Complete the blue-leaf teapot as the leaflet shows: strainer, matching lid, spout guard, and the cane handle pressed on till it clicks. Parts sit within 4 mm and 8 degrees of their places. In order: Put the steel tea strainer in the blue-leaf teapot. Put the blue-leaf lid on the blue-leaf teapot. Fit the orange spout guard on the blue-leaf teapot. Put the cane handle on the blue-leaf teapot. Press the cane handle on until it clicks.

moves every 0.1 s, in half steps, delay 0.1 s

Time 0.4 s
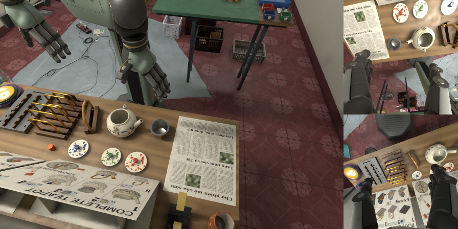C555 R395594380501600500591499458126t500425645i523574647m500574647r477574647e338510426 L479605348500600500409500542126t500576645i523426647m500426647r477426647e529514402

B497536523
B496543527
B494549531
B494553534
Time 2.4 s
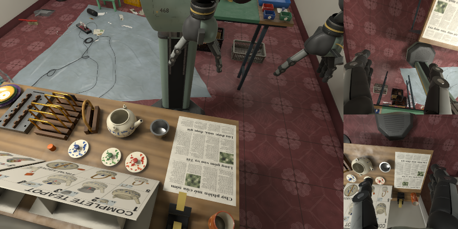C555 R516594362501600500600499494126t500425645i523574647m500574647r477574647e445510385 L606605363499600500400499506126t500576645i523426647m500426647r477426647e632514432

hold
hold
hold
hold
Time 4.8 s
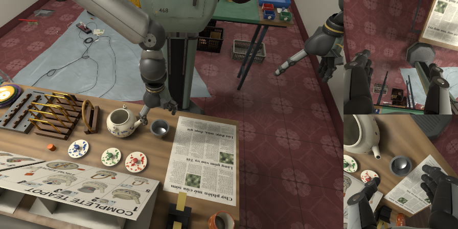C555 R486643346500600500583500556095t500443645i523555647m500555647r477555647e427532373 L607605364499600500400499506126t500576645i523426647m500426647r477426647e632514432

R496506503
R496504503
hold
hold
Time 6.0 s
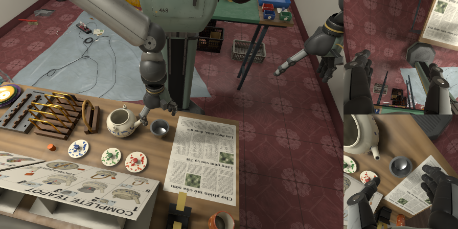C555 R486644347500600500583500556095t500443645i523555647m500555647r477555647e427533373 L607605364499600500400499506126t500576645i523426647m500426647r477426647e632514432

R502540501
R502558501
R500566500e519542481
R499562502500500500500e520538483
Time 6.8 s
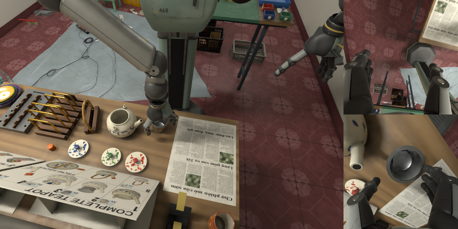C555 R486664346500600501582500557095t500443645i523557646m500555647r477555647e432546367 L607605364499600500400499506126t500576645i523426647m500426647r477426647e632514432

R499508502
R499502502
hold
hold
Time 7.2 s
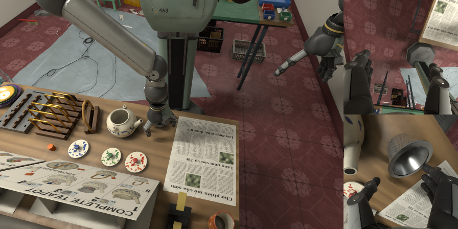C555 R486666346500600500582500557095t500443645i523555646m500555647r477555647e432547367 L607605364499600500400499506126t500576645i523426647m500426647r477426647e632514432

R499494502
R497490501
R497486501
R499484502
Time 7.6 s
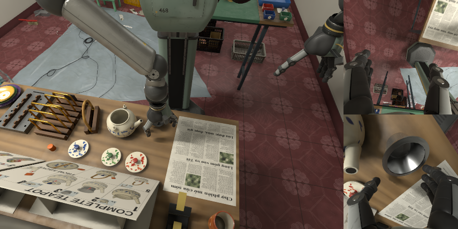C555 R486665346500600500582500557095t500443645i523555646m500555647r477555647e432546367 L607605364499600500400499506126t500576645i523426647m500426647r477426647e632514432

R498480504
R498478504
R499476502
R497472501
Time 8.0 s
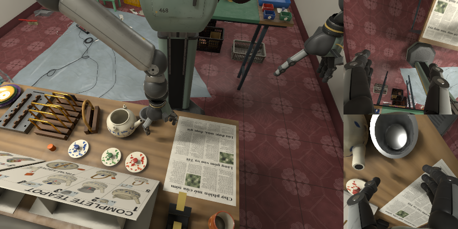C555 R486660346500600500582500557095t500443645i523555646m500555647r477555647e431543368 L607605364499600500400499506126t500576645i523426647m500426647r477426647e632514432

R497470501
R499470502
R499474502
R498480504
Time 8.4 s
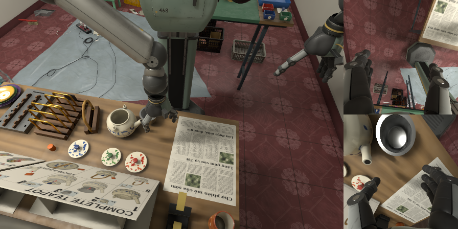C555 R486655346500600500582500557095t500443645i523555646m500555647r477555647e429539370 L607605364499600500400499506126t500576645i523426647m500426647r477426647e632514432

R498486504e507488504
R499492502
hold
hold
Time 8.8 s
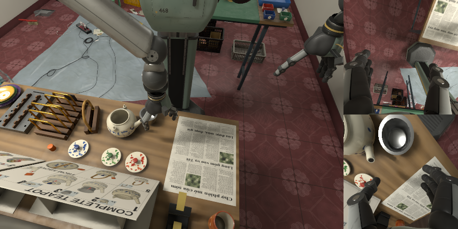C555 R486652346500600500582500557095t500443645i523555646m500555647r477555647e430537371 L607605364499600500400499506126t500576645i523426647m500426647r477426647e632514432

R495490506500492500500
R490480511500484500500
R488474514500472500500
R487474516500460500500
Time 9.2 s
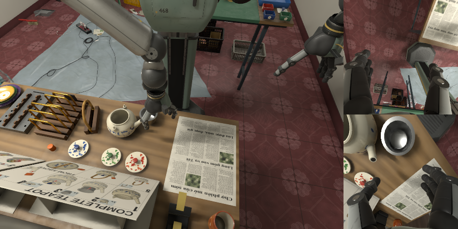C555 R485650348500600500577500564095t500443645i523555646m500555647r477555647e428534372 L607605363499600500400499506126t500576645i523426647m500426647r477426647e632514432

R485472519500450500500
R484468521500444500500
R482468522500442500500e491462522
R480470526500442500500
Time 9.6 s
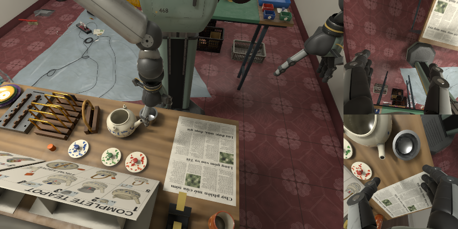C555 R482643351500600500547500588095t500443645i523555646m500555647r477555647e426527376 L607605364499600500400499506126t500576645i523426647m500426647r477426647e632514432

R479472527500442500500
R478476529500442500500
R477482531502444501500e476488515
R475488530502446501500e469500511
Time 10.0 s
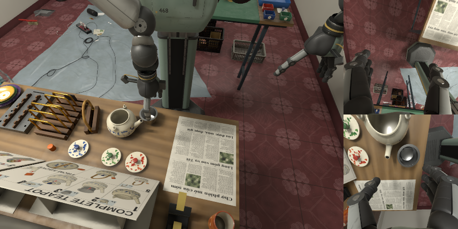C555 R477637358500600500499500600095t500443645i523555646m500555647r477555647e421521381 L607605364499600500400499506126t500576645i523426647m500426647r477426647e632514432

R477496526500450500500
R480502526500458500500
R487508520500472500500
R491510513500486500500
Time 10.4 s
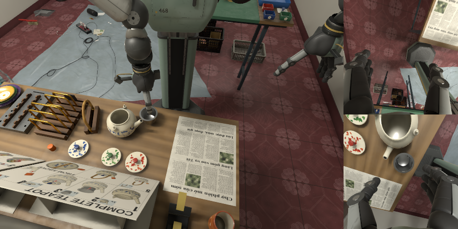C555 R474638363500600500471500596095t500443645i523555646m500555647r477555647e417522383 L607605364499600500400499506126t500576645i523426647m500426647r477426647e632514432

R494512508
R495514504
R496516503
R498518504e496524487
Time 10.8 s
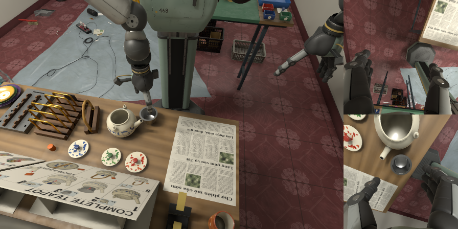C555 R473641364500600500467500594095t500443645i523555646m500555647r477555647e416523382 L607605363499600500400499506126t500576645i523426647m500426647r477426647e632514432

R498516504e492530485
R499512502e493526487
R499508502
hold
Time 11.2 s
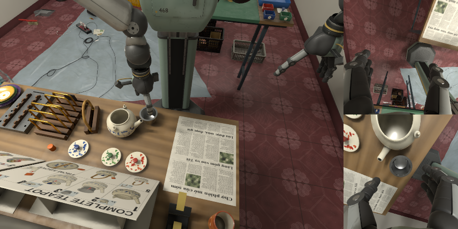C555 R473644364500600500467500594095t500443645i523555646m500555647r477555647e415528379 L607605363499600500400499506126t500576645i523426647m500426647r477426647e632514432

hold
hold
R498520504500498500500
R500542504
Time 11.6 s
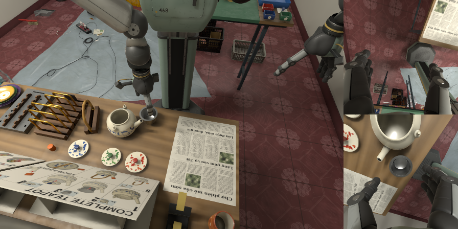C555 R473646364500600500467500594095t500443645i523555646m500555647r477555647e415529379 L607605364499600500400499506126t500576645i523426647m500426647r477426647e632514432

R500560504
R499570502e501562471
R499564502e495568475
R499550502499500497500
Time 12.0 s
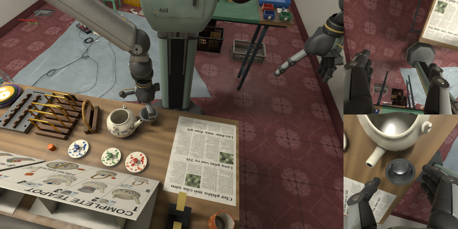C555 R473660364499600500466499594095t500443645i523555646m500555647r477555647e416542373 L607605363499600500400499506126t500576645i523426647m500426647r477426647e632514432

R498536504
R498526504e495534493
R499516502e491532495
R497510501e495526497
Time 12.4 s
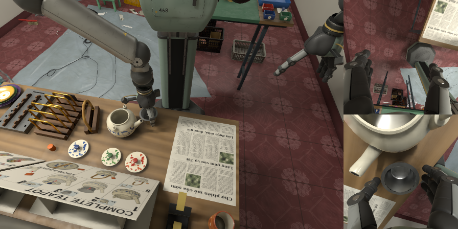C555 R473667364500600500466500594095t500443645i523555646m500555647r477555647e415549371 L607605364499600500400499506126t500576645i523426647m500426647r477426647e632514432

R499504502500500500500e496514498
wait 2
Rt500501500i500497500m500499500r500499500
Rt500504500i500494500m500495500r500495500
hold
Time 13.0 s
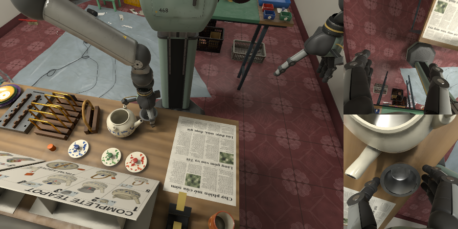C555 R473667364500600500466500594093t500444645i523553646m500554647r477554647e415551371 L607605364499600500400499506126t500576645i523426647m500426647r477426647e632514432

Rt500504500i500494500m500495500r500495500
Rt500503500i500494500m500495500r500495500
Ri500494500m500495500r500495500
Rt500503500i500494500m500495500r500495500
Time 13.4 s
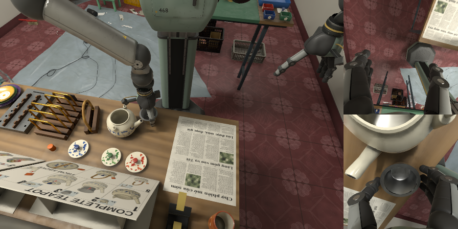C555 R473667364500600500466500594085t500447645i523547646m500549647r477549647e415551371 L607605364499600500400499506126t500576645i523426647m500426647r477426647e632514432

Rt500504500i500495500m500495500r500495500
Rt500504500i500495500m500495500r500495500
Rt500504500i500495500m500495500r500495500
Rt500504500i500495500m500495500r500495500
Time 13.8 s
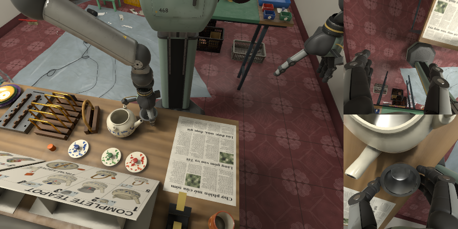C555 R473667364500600500466500594075t500451645i523540646m500543647r477543647e415551371 L607605364499600500400499506126t500576645i523426647m500426647r477426647e632514432

Rt500505500i500495500m500495500r500495500
Ri500495500m500495500r500495500
Rt500499500i500495500m500499500r500495500
Rt500499500i500495500r500495500
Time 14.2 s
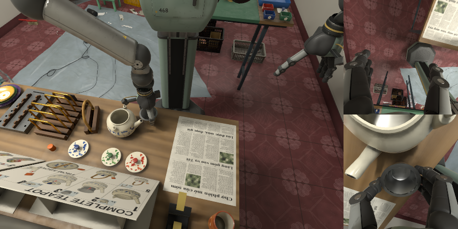C555 R473667364500600500466500594069t500453645i523536646m500540647r477538647e415551371 L607605364499600500400499506126t500576645i523426647m500426647r477426647e632514432

Ri500500501r500495500
Ri500501500r500495500
Rr500495500
Rr500495500
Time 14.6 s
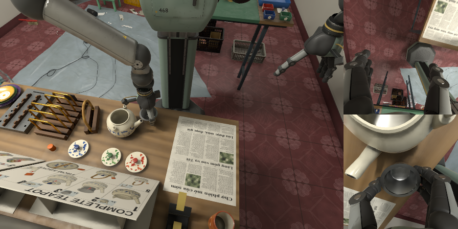C555 R473667364500600500466500594071t500452645i523535647m500540647r477533647e415551371 L607605364499600500400499506126t500576645i523426647m500426647r477426647e632514432

Rr500495500
Rt500503500i500499500m500499500r500499500
Rt500508500i500496500m500497500r500498500
Rt500512499i500494499m500494499r500496498
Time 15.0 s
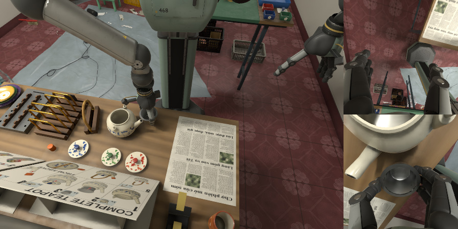C555 R473667364500600500466500594070t500453645i523535646m500540647r477531647e415551371 L607605364499600500400499506126t500576645i523426647m500426647r477426647e632514432

Rt500512499r500494498
R499498502t500512499i500493499m500492499r500492498
R500492504
R500482509r500492499
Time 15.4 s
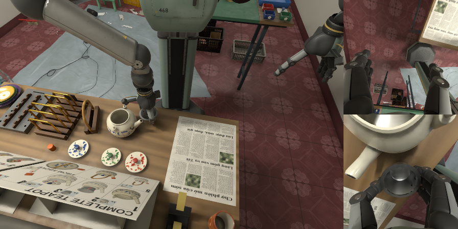C555 R473667365500600500466500594066t500456645i523534646m500539646r477531646e415550371 L607605363499600500400499506126t500576645i523426647m500426647r477426647e632514432

R503468515
R506454519500496500500
R501436521500492500500
R493426519500490500500
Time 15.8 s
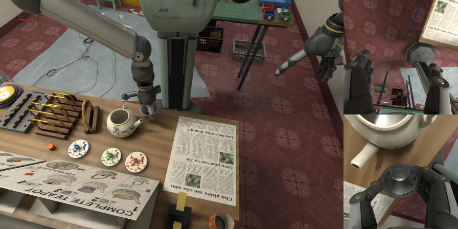C555 R474659367500600500465500594066t500456644i523533646m500539646r477530647e413544374 L607605364499600500400499506126t500576645i523426647m500426647r477426647e632514432

R477424510500490500500
R461426498500488500500e459448544
R439434479500488500500e445456553
R422442464500486500500
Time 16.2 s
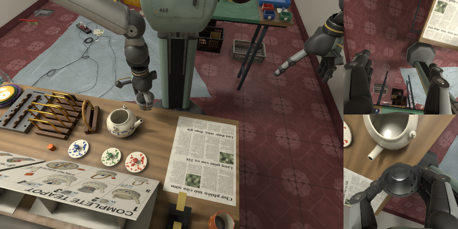C555 R468643368500600500457500590066t500456644i523533646m500539646r477530647e403533383 L607605364499600500400499506126t500576645i523426647m500426647r477426647e632514432

R412456452500486500500
R408468447502488501500
R424484456502492501500
R448496470
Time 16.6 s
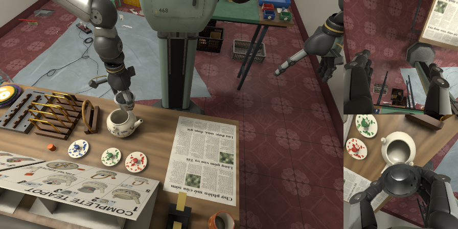C555 R448634357501600501448500585066t500456644i523533646m500539646r477530647e391532393 L606605364499600500400499506126t500576645i523426647m500426647r477426647e632514432

R473506483
R488508494
R494508499
R497508501
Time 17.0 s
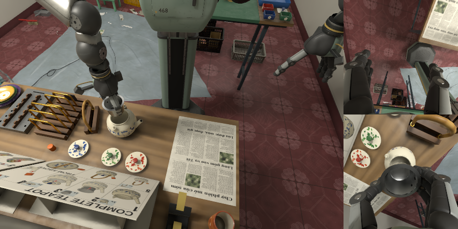C555 R444636354500600501448500585066t500456644i523533646m500539646r477530647e390534394 L607605364499600500400499506126t500576645i523426647m500426647r477426647e632514432

R499510502e505500496
R499510502e505498496
R499508502
R499508502
